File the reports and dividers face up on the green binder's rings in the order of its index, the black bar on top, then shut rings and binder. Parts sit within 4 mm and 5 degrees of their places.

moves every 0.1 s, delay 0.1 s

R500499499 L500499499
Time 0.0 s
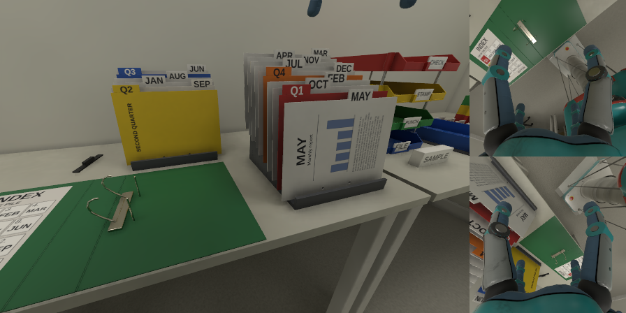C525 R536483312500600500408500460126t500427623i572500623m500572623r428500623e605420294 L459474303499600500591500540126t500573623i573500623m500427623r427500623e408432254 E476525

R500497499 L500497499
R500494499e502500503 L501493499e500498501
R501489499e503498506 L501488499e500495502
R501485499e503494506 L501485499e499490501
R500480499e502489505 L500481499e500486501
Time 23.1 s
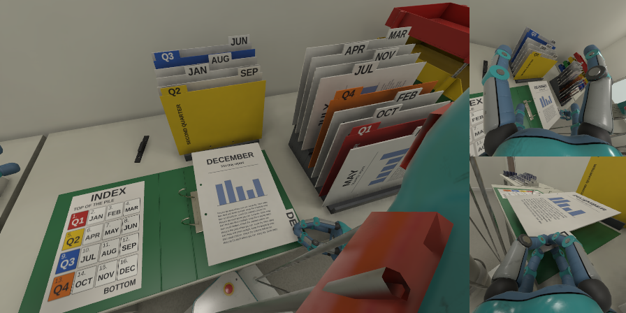C552 R539614282405510529529558576002t500493622i507500622m500509622r493500622e604537257 L423538288552519583510402516126t500573623i573500623m500427623r427500623e396522172 E460552

R500480501500500497500i461501449m500463463r538502460
R500477500i461501449r538502459
R500476500501500498500i461501449r537502460
R500478500i461501449r537502461
R500480500500500499500i461501449r537502461e514487493
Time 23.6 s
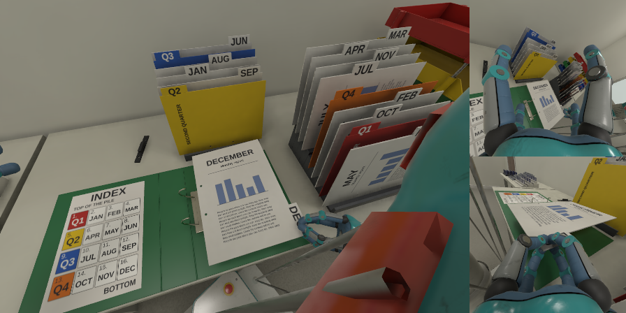C552 R539605282405513528531557576002t500493622i506500622m500509622r493500622e614530255 L423538288552519583510402516126t500573623i573500623m500427623r427500623e396522172 E460552

R500486501i461501449r537502461
R500492500i461501448r537502460
Ri461501448r537502460
Ri461501448r537502460
Ri461501448r537502460
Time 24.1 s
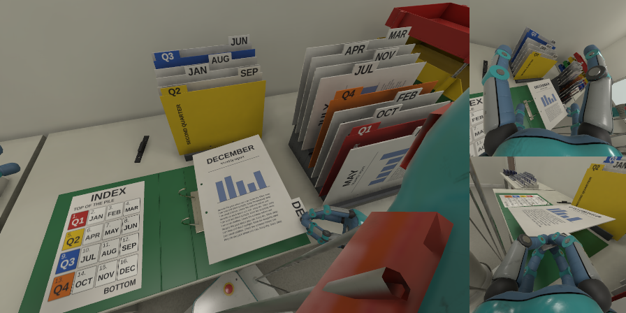C552 R539599282405515528532557576002t500493622i506500622m500508622r493500622e618526253 L423538288552519583510402516126t500573623i573500623m500427623r427500623e396522172 E460552

R500498500i461501448r537502460
R500498500501500501500i461501448r537502460
R501500500i461501448r537502460
R502502500502499502500i461501448r537502460
R501503500i461501448r537502460
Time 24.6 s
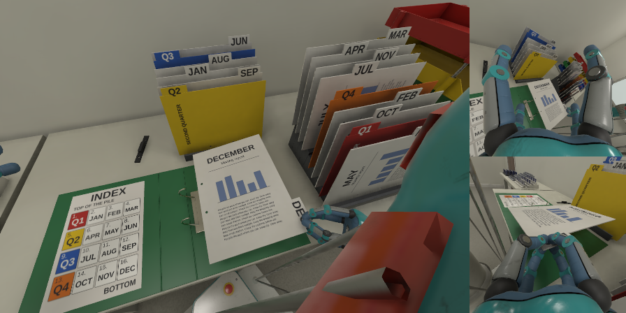C552 R539599282405515528532556576002t500493622i506500622m500508622r493500622e618526253 L423538288552519583510402516126t500573623i573500623m500427623r427500623e396522172 E460552

R501504500502499502500i461501448r537502460
R501504500i461501448r537502460
R500506500t500524482i461501448r537502460
R500507500i461501448r537502460
R500509499i461501448r537502460
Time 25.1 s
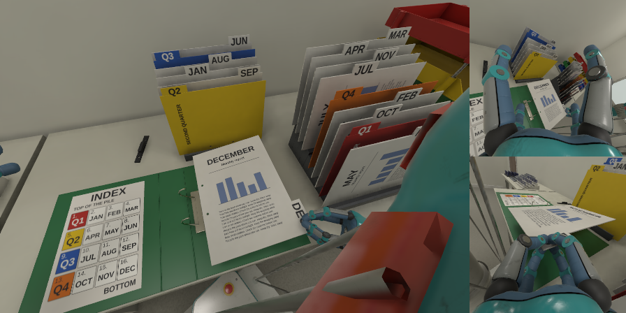C552 R539603282405512527530555578002t500493622i506500622m500508622r493500622e614529255 L423538288552519583511402516126t500573623i573500623m500427623r427500623e396522172 E460552

R500512499i461501448r537502461
R499515500i461501448r537502461
R499516500i461501448r537502461
R500516500i461501448r537502461
R500515499i461501448r537502461
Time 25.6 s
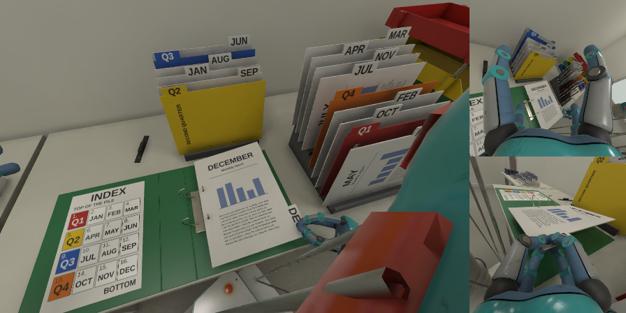C552 R539610282405512527530555578002t500493622i506500622m500508622r493500622e609534256 L423538288552519583510402516126t500573623i573500623m500427623r427500623e396522172 E460552

R500512499i461501448r537502461
R500506499i461501448r537502461
Ri461501448r537502461
Ri461501448r537502461
R500498500i461501448r537502461
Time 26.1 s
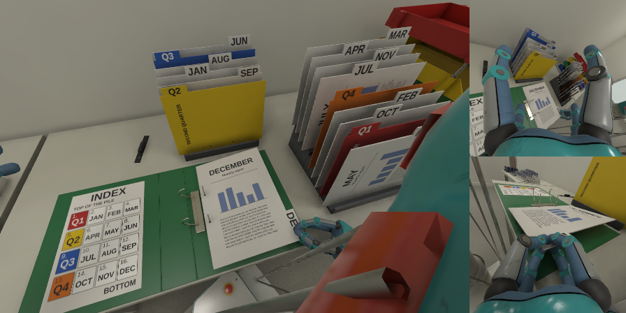C552 R539616282405512527530555578002t500493622i506500622m500508622r493500622e602538258 L423538288552519583511402516126t500573623i573500623m500427623r427500623e396522172 E460552

R500498500500500500500t500519487i465501462m501469474r531502472
Rt500507496i485501490m500488493r512501492
Rt500499500i501500500m500501500r499500500
Rt500498500i502500500m500502500r498500500
R500499500t500497500i503500500m500503500r497500500
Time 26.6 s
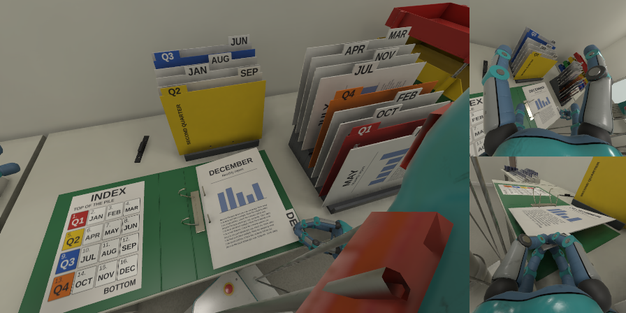C552 R539615282405513527530555578004t500492623i507500623m500509623r492500622e603537258 L423538288552519583511402516126t500573623i573500623m500427623r427500623e396522172 E460552

Rm500503500
Rt500498500i502500500
Rr499500500
Ri501500500
hold
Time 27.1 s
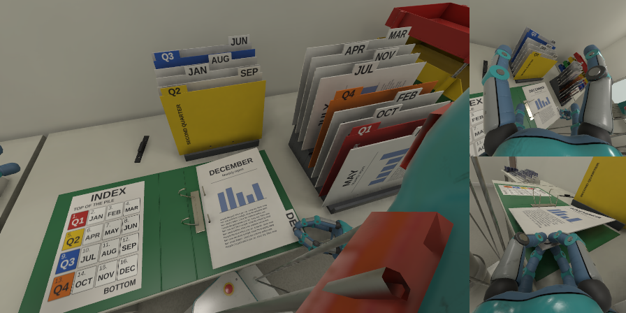C552 R539615282405512527530555578011t500488623i511500623m500513623r489500622e603538258 L423538288552519583510402516126t500573623i573500623m500427623r427500623e396522172 E460552

hold
R503499498
R508499496m500500499
R514498493
R519497491501499500500
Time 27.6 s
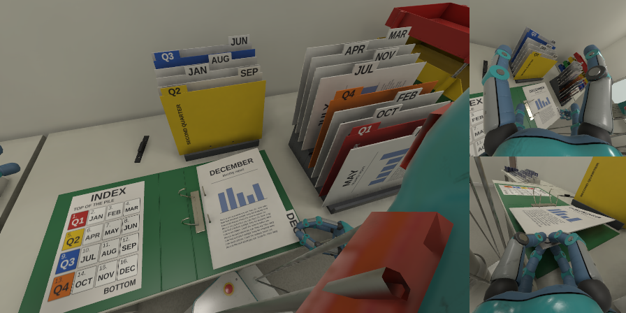C552 R542615281405513527530555578012t500488623i511500623m500513623r489500623e603537257 L423538288552519583510402516126t500573623i573500623m500427623r427500623e396522172 E460552

R522494490501497499500m500499500
R522488491502495497500
R520481494503492496500i502500500r499500500
R517475496503488495500t500499500m500500501
R515469498504485494500
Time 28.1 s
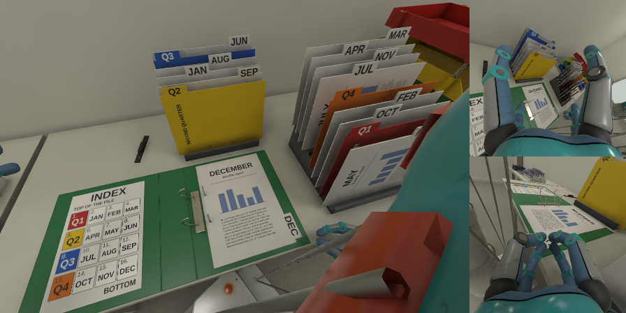C552 R552610276403516518524551582011t500488623i511500623m500513622r488500623e617528258 L423538288552519583511402516126t500573623i573500623m500427623r427500623e396522172 E460552

R513465500504484493500i502500501m500501501r499500501
R513463502504483492500t500499500e534459522
R514463503504483492500
R514463504504483493500
R515462506504483493500
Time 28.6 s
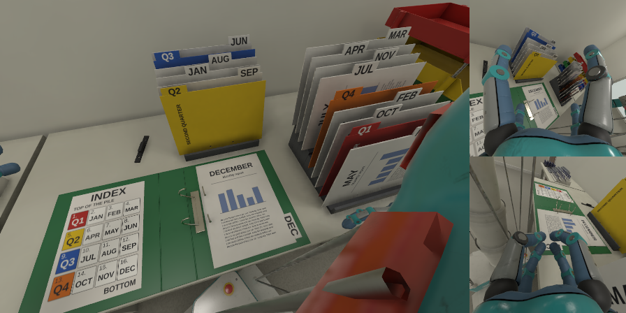C552 R560592276405530491505543590013t500487623i514500623m500513623r487500624e634505272 L423538288552519583510402516126t500573623i573500623m500427623r427500623e396522172 E460552

R516462509504483493500
R517463510504483493500
R518463513505483493500
R520463515505483494500
R522464520506483494500
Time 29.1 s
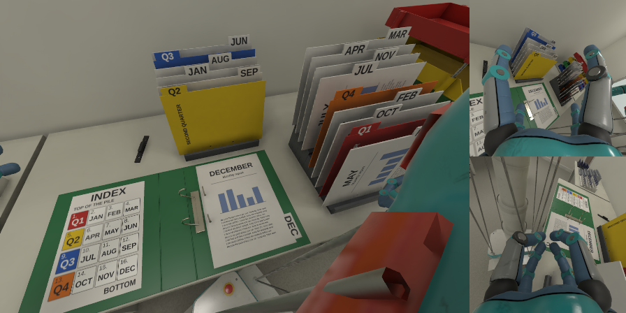C552 R570572281418545465481536591013t500487623i514500623m500513623r487500624e637477293 L423538288552519583510402516126t500573623i573500623m500427623r427500623e396522172 E460552

R523465523507484494500
R523466526508484495500e474447539
R523468529508484496500e463449543
R524471534510485496500
R525473538512486496500
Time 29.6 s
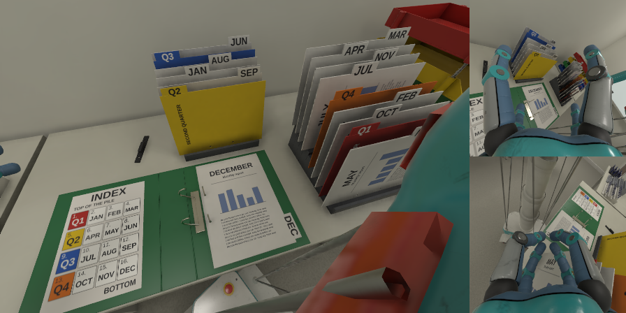C552 R583555295436559450457526586013t500487623i514500623m500513623r487500624e621449314 L423538288552519583511402516126t500573623i573500623m500427623r427500623e396522172 E460552

R526475539513487496500
R526478541514488497500
R525481544514488497500
R525484545515489497500
R524486545516490498500
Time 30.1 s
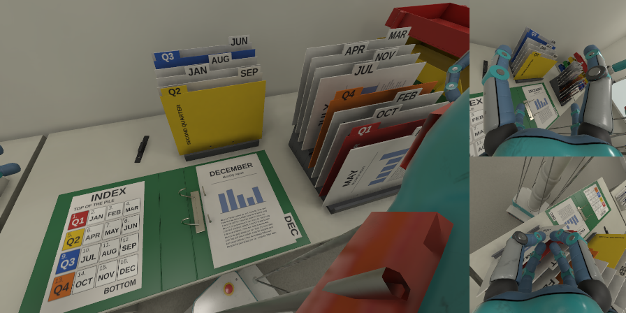C552 R597543317452575454439509579013t500487623i514500623m500513623r487500624e607435320 L423538288552519583510402516126t500573623i573500623m500427623r427500623e396522172 E460552

R523488546516490498500
R523491546516491498500
R523492547517491498500
R523493547517492498500
R523495547517492498500
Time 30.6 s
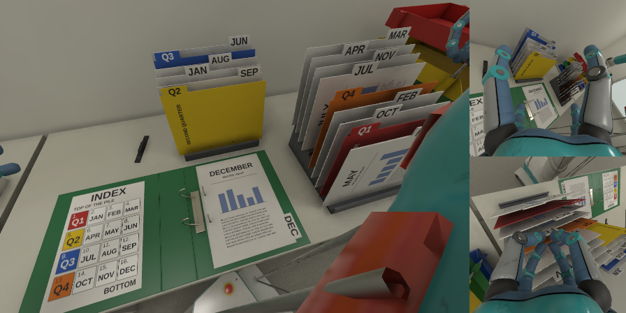C552 R610538343462588472426489566013t500487623i514500623m500513623r487500624e608435319 L423538288552519583510402516126t500573623i573500623m500427623r427500623e396522172 E460552

R521497546517493498500
R519499542516493498500
R515502535513494498500
R510505525509496498500
R506505515506498499500
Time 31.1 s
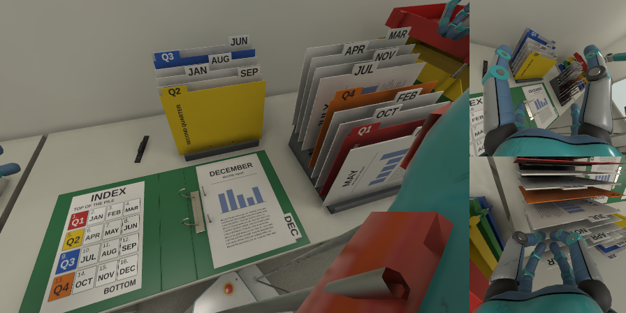C552 R619538364467594491418476552013t500487623i514500623m500513623r487500624e615442318 L423538288552519583510402516126t500573623i573500623m500427623r427500623e396522172 E460552

R502504507
R500502502502500500500
hold
hold
hold
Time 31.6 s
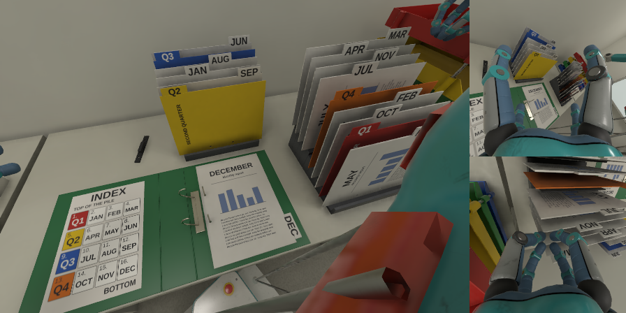C552 R621540369468595496417474548013t500487623i514500623m500513623r487500624e618447316 L423538288552519583510402516126t500573623i573500623m500427623r427500623e396522172 E460552

hold
R500500499
R500500499
hold
R501499499
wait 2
R499502500
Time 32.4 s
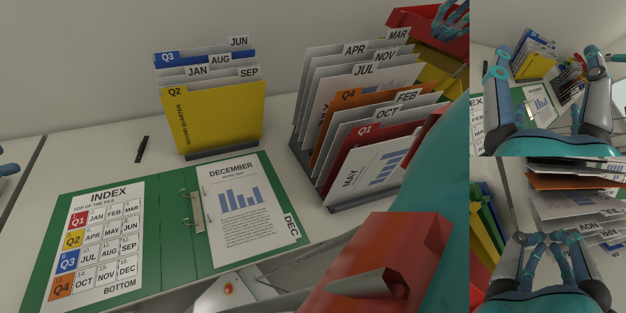C552 R621541369468595496417474549013t500487623i514500623m500513623r487500624e618447316 L423538288552519583510402516126t500573623i573500623m500427623r427500623e396522172 E460552

R497507501
R494512501499500499500
R492516501499499499500
R492518501
R493517501
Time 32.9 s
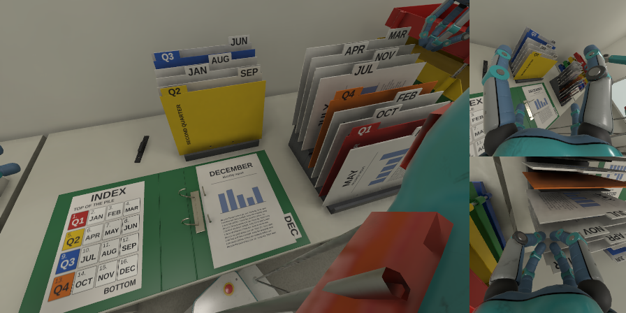C552 R618547369469595495416475548013t500487623i514500623m500513623r487500624e622453315 L423538288552519583510402516126t500573623i573500623m500427623r427500623e396522172 E460552

R495514499
R497510498
R499506498
R500504499
hold
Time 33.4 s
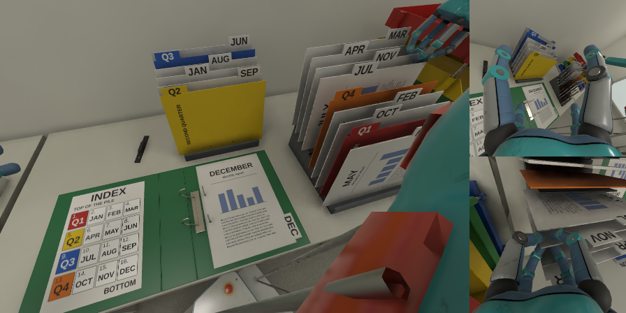C552 R616554369469595495416475548013t500487623i514500623m500513623r487500624e624461314 L423538288552519583510402516126t500573623i573500623m500427623r427500623e396522172 E460552

hold
Rt500503501i495500500m500496500r505500500
R500499499t500504501i494500500m500495500r506500500
Rt500505500m500494499
Rt500502499i494500499m500498499r507500499
Rt500507496i490500494m500490494r510500494
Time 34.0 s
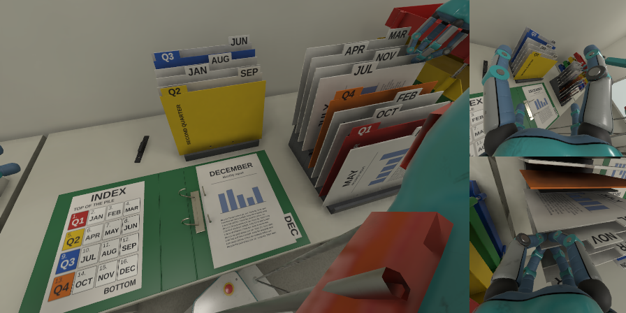C552 R616554369469595495416475548009t500489624i510500624m500511624r490500624e625461314 L423538288552519583510402516126t500573623i573500623m500427623r427500623e396522172 E460552

Rt500519488i474500481m500473481r527500480
Rt500528477i463500463m500462464r538500462
Rt500529475i461500458m500461460r539500457
Ri461500457
Rt500527477i461500458m500462461
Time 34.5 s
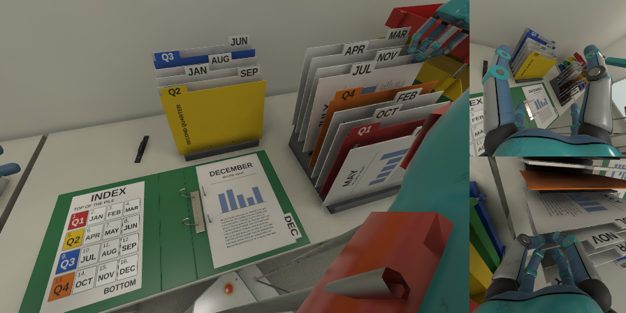C552 R616554369469595494416476548001t500493622i508500623m500508622r493500623e624461314 L423538288552519583510402516126t500573623i573500623m500427623r427500623e396522172 E460552

R500499501501500500500
hold
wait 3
R499499502
hold
R500499501
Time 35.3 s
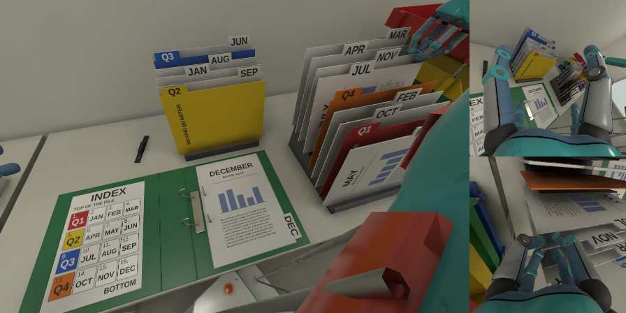C552 R616554369469595494415476548002t500493622i508500623m500508622r493500623e624461314 L423538288552519583510402516126t500573623i573500623m500427623r427500623e396522172 E460552

hold
hold
hold
R500496501
R500493501
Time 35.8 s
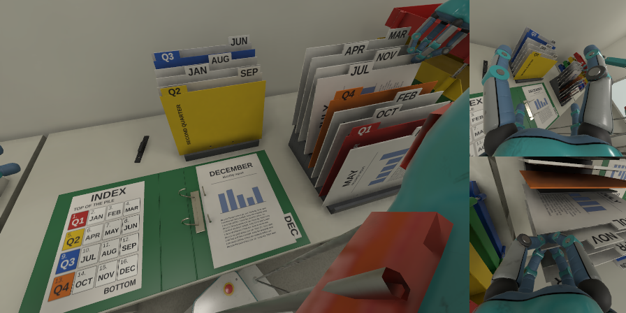C552 R616553369469595494416476548001t500493622i508500623m500508622r493500623e624461314 L423538288552519583510402516126t500573623i573500623m500427623r427500623e396522172 E460552

R501488501501500501500i461500457m500463462
R501484501499501503500
R499481501496501505500
R496480500494501506500
R489483498494501506500t500526479
